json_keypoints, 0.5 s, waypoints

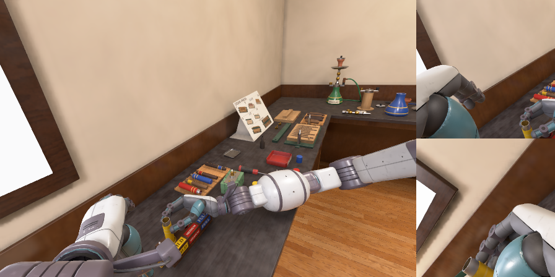R 741 81 108, 6 100 -6, 100 -6 1, 21, tips 22 37 153, 33 79 155, 9 78 154. L 647 228 264, 27 -37 -89, -86 32 -40, 119, tips 22 14 152, 30 -130 154, 6 -130 154. Base. Camera 327 346 592, 59 -70 -40, -79 -61 -10
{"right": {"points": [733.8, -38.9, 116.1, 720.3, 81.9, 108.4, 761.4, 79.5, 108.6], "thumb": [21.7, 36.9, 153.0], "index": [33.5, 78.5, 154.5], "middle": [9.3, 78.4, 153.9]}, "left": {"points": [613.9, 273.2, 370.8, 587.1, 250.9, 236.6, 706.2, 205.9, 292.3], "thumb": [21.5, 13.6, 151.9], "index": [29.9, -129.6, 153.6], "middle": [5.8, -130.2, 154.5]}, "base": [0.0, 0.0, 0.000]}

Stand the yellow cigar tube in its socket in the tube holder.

{"right": {"points": [733.7, -38.9, 111.3, 718.3, 82.0, 103.6, 763.4, 79.3, 103.4], "thumb": [21.7, 34.9, 153.4], "index": [33.7, 80.8, 154.7], "middle": [9.2, 80.7, 154.2]}, "left": {"points": [614.1, 272.9, 371.0, 586.7, 250.5, 236.9, 706.6, 206.5, 291.8]}, "base": [0.2, 0.4, 0.000]}
